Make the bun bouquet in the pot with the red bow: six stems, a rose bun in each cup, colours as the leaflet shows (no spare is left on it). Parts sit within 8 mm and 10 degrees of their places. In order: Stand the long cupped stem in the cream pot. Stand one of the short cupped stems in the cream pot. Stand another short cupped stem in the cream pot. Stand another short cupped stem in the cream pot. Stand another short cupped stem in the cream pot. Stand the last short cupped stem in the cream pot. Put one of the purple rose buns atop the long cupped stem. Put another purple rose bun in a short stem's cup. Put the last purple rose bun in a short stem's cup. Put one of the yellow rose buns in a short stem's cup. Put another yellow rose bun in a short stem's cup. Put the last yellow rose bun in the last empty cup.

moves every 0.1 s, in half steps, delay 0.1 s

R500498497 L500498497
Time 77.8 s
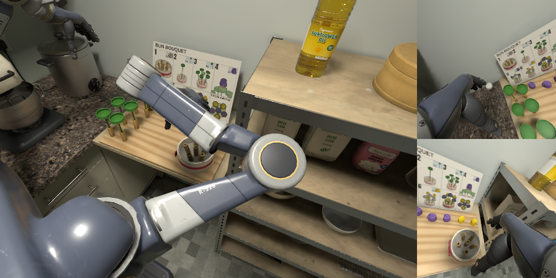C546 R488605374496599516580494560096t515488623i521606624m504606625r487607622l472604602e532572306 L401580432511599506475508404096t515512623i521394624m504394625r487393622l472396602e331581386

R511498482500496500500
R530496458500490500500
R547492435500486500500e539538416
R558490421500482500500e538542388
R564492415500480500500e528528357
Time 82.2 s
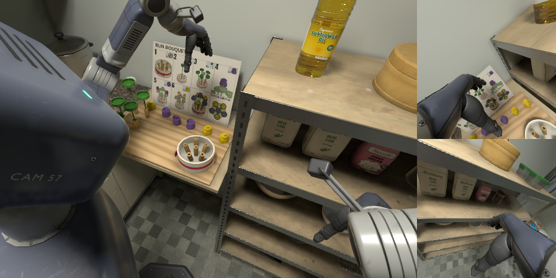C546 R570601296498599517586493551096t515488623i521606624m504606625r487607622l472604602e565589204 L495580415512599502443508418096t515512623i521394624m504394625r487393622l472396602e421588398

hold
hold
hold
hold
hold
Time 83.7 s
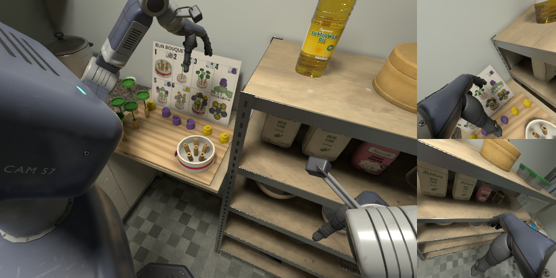C546 R571601295497599517586493551096t515488623i521606624m504606625r487607622l472604602e565589204 L496579415512599502443508419096t515512623i523394624m506394625r490460567l479462564e422588398

L493502501501502502500t500495501i500508501m500505500l500499496
L471512512505510503500t500488501i500515501m500512500e457504493
L447522524508518506500t500487501i501514500m500512500e419502483
L424530534512522508500t500488500i501504500m500512500e410514475
L413536540513526510500t500495500i500504500m500505500e421542473
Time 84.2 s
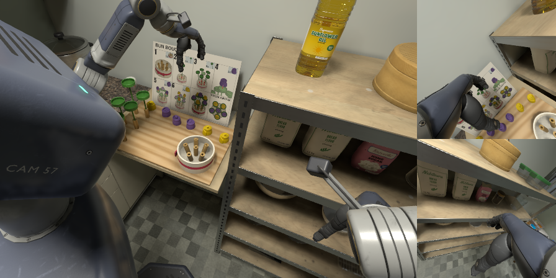C546 R571602295497599517586493551096t515488623i521606624m504606625r487607622l472604602e564589204 L486584420508599507433510426074t515498624i524410625m506408625r490460566l478461560e407589395

L412540542513530510500t500496500m500505500e435554471
L415540542513530510500t500495500i500504500m500502500r500500499e444552469
L415540542515528511500t500486500i500506500m500506499r500500497l500500498e450550467
L413540540515528511500t499500500i500499500m500501500r499500500l500501500e460542469
L412538539515530511500t500504500i500498500r500500501e465540469
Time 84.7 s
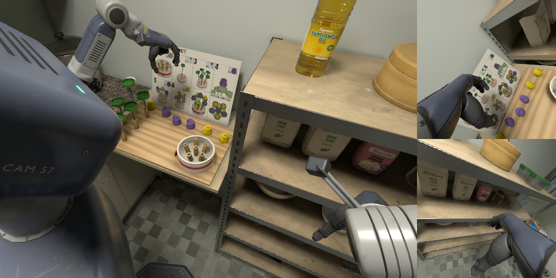C546 R571602295497599517586493551096t515488623i521606624m504606625r487607622l472604602e565589204 L462595432502598519415511449057t515487625i524415625m506414625r490460565l478461559e392603386

L412538539515530511500e467536468
L412538542515528511500l501500500
L412540542513528512500
L413540540516530513500
L415540539516530513500
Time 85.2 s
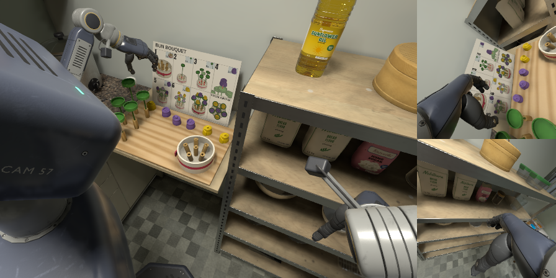C546 R571601295498599517586493551096t515488623i521606624m504606625r487607622l472604602e565589204 L441605444499595530404507473066t515493624i524413625m506413625r490460566l479461560e386610379

L415542539515528511500
L419544535513526510500
L440544525511520509500
L462538514508512506500
L484520506504506505500
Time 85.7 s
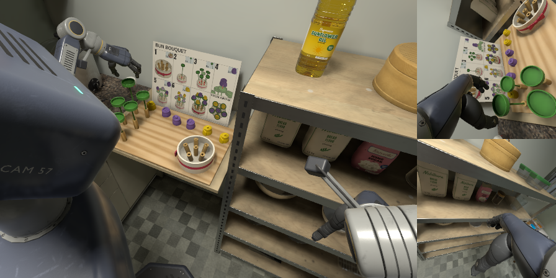C546 R570601295498599517586493551096t515488623i521606624m504606625r487607622l472604602e565589204 L421617454499591541400501496066t515494624i524413625m506413625r490460566l479461560e383614375

L494504500501502502500
hold
L500498497
hold
L500498497
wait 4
L499496496
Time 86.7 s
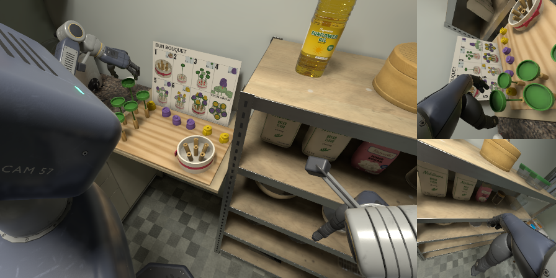C546 R571601295498599517586493551096t515488623i521606624m504606625r487607622l472604602e565589204 L420619454499591542400500497066t515494624i524413625m506413625r490460566l479461560e383615375

hold
hold
L500500497t500499500i500501500m500501500
L502510496t500497500
L502522496t500492500i500504500m500504500r500500498l500499498
L499526496t500498500i500501500m500501500r499500500l500499500
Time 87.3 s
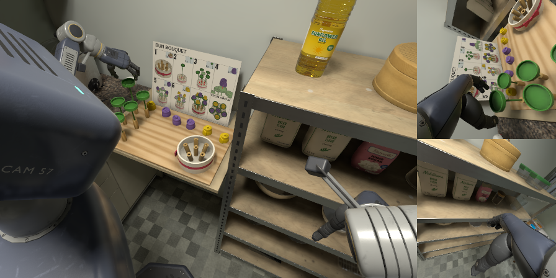C546 R571601295498599517586493551096t515488623i521606624m504606625r487607622l472604602e565589204 L420621454499591542400500497063t515492624i524414625m506414625r490460566l479461559e383617374

L499524496t500495500i500504500m500504500r500500499l500500499
L500514497i500507500m501507500r500500501l500500501
L500506497t500496500i500510500m501505500
Lt500501500i500505500m501500500
Lt500497500i500499500m500501500
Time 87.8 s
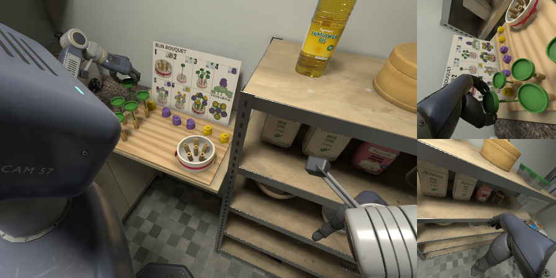C546 R571601295498599517586493551096t515488623i521606624m504606625r487607622l472604602e565589204 L420625454499591542400500497052t515488625i524421626m507420625r490460566l479461559e384620373

L499500498t501490499i500501500m499503499r500500498l500500498
L499498498t501486499i499503500m499506499r500500497
L499480498t501488499i499505500r500500497l501500497
L500460497t501488499i499507499m500507499r500500497
L500448497500500500500m500508499r500500497l501499498
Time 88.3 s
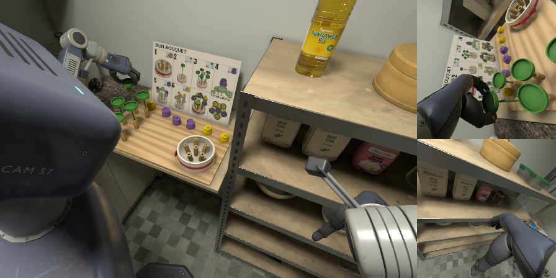C546 R570601295498599517586493551096t515488623i521606624m504606625r487607622l472604602e565589204 L420622454499591542400500497050t515485625i523420626m506420625r490460563l479461557e384618374

L500446497r500500497l500500498
L500452497
L500462497r500499497l500500498e497472508
L499478498
L497490497m500506498r500499498l500499498
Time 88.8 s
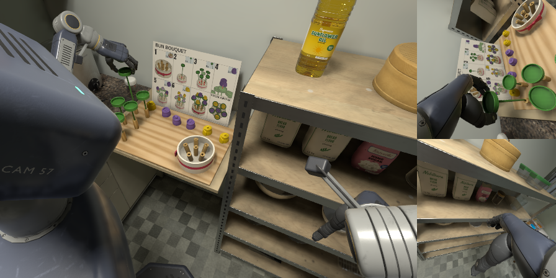C546 R571601295498599517586493551096t515488623i521606624m504606625r487607622l472604602e565589204 L420611454499591542400500497050t515486625i523421625m506421626r490460559l479460554e383611377

hold
Lt500488498r499499498l500499498
L499496496
L500478487500504503500
L502456475500506506500m500506499r500498499l500499500
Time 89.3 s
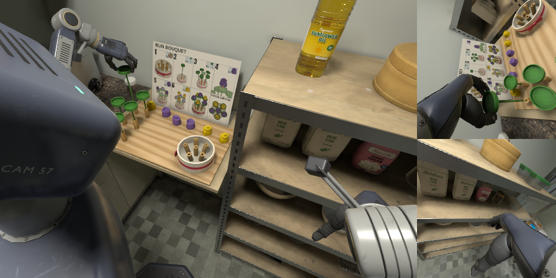C546 R571601295498599517586493551096t515488623i521606624m504606625r487607622l472604602e565589204 L420610454499591542400500497050t515486624i523421625m506421625r490458556l478459551e383610377

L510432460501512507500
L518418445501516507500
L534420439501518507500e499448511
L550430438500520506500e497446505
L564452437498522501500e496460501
